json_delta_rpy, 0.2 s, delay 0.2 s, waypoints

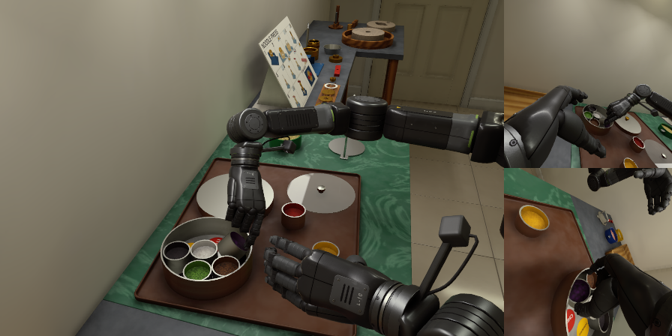R 621 -117 87, 26 8 -96, -31 95 0, 43, tips 15 7 124, 15 85 126, 6 44 66, -10 42 58, -22 41 53. L 500 122 260, 13 -86 -50, -97 0 -24, 96, tips 15 12 123, 21 -106 124, 4 -106 125, -13 -107 122, -28 -104 102. Camera 565 547 676, 4 -84 -54, -100 -5 -1

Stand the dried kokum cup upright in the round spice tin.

{"right": {"position": {"x": -81.2, "y": 4.5, "z": 4.3}, "rotation": {"roll": 0.2, "pitch": -2.0, "yaw": -16.2}, "thumb": {"thumb_x": 0.0, "thumb_y": 0.7, "thumb_z": 0.0}, "index": {"index_x": -1.0, "index_y": 1.0, "index_z": 0.0}, "middle": {"middle_x": 0.0, "middle_y": 0.0, "middle_z": 6.0}, "ring": {"ring_x": 0.1, "ring_y": -0.7, "ring_z": 5.5}, "little": {"little_x": 0.7, "little_y": -1.4, "little_z": 5.5}}, "left": {"position": {"x": 0.0, "y": -0.3, "z": 0.0}, "rotation": {"roll": 0.1, "pitch": 0.0, "yaw": 0.0}}}
